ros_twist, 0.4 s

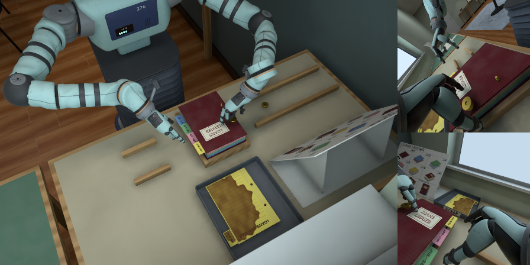R 531 -38 908, 0 50 -87, 100 0 0, 51, tips 13 -4 105, 12 82 106, 5 37 62. L 551 160 875, 0 0 -100, -9 100 0, 47, tips 13 2 104, 12 -80 105, 5 -37 62. Base. Camera 1136 -219 1809, -52 22 -83, 46 89 -5

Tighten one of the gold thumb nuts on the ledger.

right_twist: {linear: {x: 0.002, y: -0.001, z: -0.001}, angular: {x: 0.00, y: 0.00, z: 0.00}}
right_gripper: {position: 0.050}
right_thumb: {thumb_x: 0.000, thumb_y: 0.000, thumb_z: 0.000}
right_index: {index_x: 0.000, index_y: 0.000, index_z: 0.000}
right_middle: {middle_x: 0.000, middle_y: 0.000, middle_z: 0.000}
left_twist: {linear: {x: 0.006, y: -0.003, z: -0.003}, angular: {x: 0.00, y: 0.00, z: 0.00}}
left_gripper: {position: 0.048}
left_thumb: {thumb_x: 0.000, thumb_y: 0.000, thumb_z: 0.000}
left_index: {index_x: 0.000, index_y: 0.000, index_z: 0.000}
left_middle: {middle_x: 0.000, middle_y: 0.000, middle_z: 0.000}
cmd_vel: {linear: {x: 0.000, y: 0.000}, angular: {z: 0.000}}
